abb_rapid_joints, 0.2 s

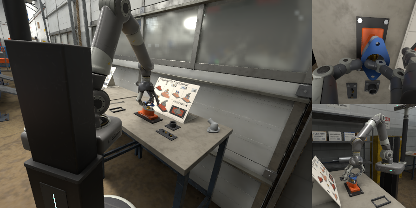R joints 36 12 26 121 -23 54 12, 493 -99 105, 4 -2 -100, 86 -51 5, 4, tips 0 -16 158, 30 100 174, 0 11 160, -30 100 173. Torso joints 716. Base. Camera -426 -398 435, 92 22 -31, 26 -96 8
MoveAbsJ [36.4,12.0,26.3,120.9,-22.9,53.7,11.7], vmax, fine, tool0;
g_MoveTo 3.9;
Set_thumb [0.0,-16.2,157.9];
Set_index [30.3,99.9,173.8];
Set_middle [0.0,10.9,160.3];
Set_ring [-30.3,100.3,173.2];
Set_torso [715.6];
Set_base [0.0,0.0,0.0];

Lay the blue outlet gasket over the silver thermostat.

MoveAbsJ [36.2,13.3,26.1,119.6,-23.8,55.7,11.2], vmax, fine, tool0;
g_MoveTo 0.0;
Set_thumb [0.0,-13.7,156.9];
Set_index [30.3,99.8,173.9];
Set_middle [0.0,6.2,157.7];
Set_ring [-30.3,100.3,173.1];
